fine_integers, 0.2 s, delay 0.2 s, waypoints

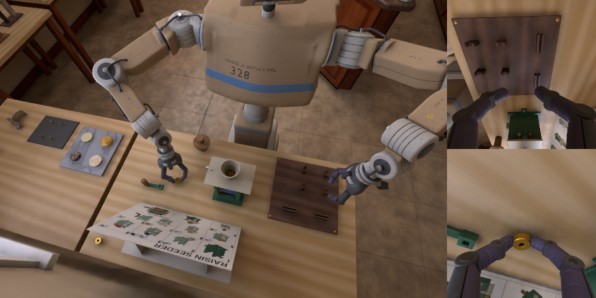R 426 -259 8, 30 17 -94, -50 87 0, 19, tips 0 -18 146, 0 18 146. L 395 309 176, 0 -23 -97, 100 1 -1, 35, tips 0 26 146, 0 -26 147. Base. Camera 707 53 913, -45 -15 -88, -24 97 -4
42635,-25900,806,-7222,27097,1213,1918,0,-1780,14559,0,1798,14616,39460,30880,17637,20888,21139,-2491,3547,0,2636,14572,0,-2572,14656,0,0,0

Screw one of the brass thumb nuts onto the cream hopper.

42752,-25411,5890,-7218,27095,1217,454,0,-194,13943,0,-580,13540,39456,30845,17652,20800,21247,-2490,3602,0,2662,14578,0,-2609,14664,0,5,0
